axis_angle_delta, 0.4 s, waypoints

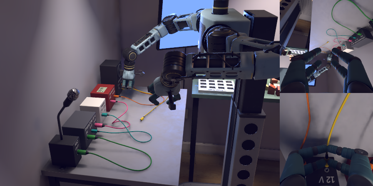R 493 -315 41, 7 0 -100, 6 100 0, 0, tips 19 -4 108, 19 8 108, -19 10 108, -19 -9 107. L 270 314 294, 17 -65 -74, 97 25 0, 25, tips 19 21 131, 19 -20 131, -19 -20 131, -19 21 131. Base. Camera 240 1222 717, 11 -91 -41, -99 -11 -2

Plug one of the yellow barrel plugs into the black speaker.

right position: 1.4 -0.1 0.0; rotation: 0.24 -0.96 -0.11 0.5; gripper: 0.0; thumb: 0.0 0.6 -0.5; index: 0.0 -1.0 -0.8; middle: 0.0 -0.8 -0.6; ring: 0.0 0.7 -0.5
left position: 0.0 0.0 0.0; rotation: -0.99 0.10 -0.06 0.1; gripper: 2.6; index: 0.0 0.0 0.0; ring: 0.0 0.1 0.0
base: 0.0 0.0 0.0
